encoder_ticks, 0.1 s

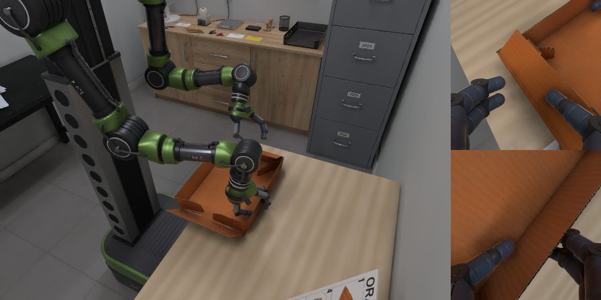R joints -14 16 78 -8 -106 -36, 570 -81 827, 29 33 -90, 60 67 44, 36, tips 0 -23 143, 12 32 147, -12 28 147. L joints 9 -13 114 44 -101 32, 464 159 896, 60 -26 -76, -62 -75 -23, 49, tips 0 33 145, 12 -33 147, -12 -33 147. Torso joints 683. Base. Camera 790 -667 1595, -37 67 -64, 89 45 -4
1893,2226,2937,1956,848,1640,36,0,-23,143,12,32,147,-12,28,147,2154,1903,3349,2549,898,2412,49,0,33,145,12,-33,147,-12,-33,147,683,0,0,2048

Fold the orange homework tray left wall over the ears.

1894,2222,2932,1960,856,1638,42,0,-30,146,12,30,147,-12,27,147,2172,1909,3311,2621,935,2514,56,0,39,146,12,-33,147,-12,-33,147,682,0,0,2048
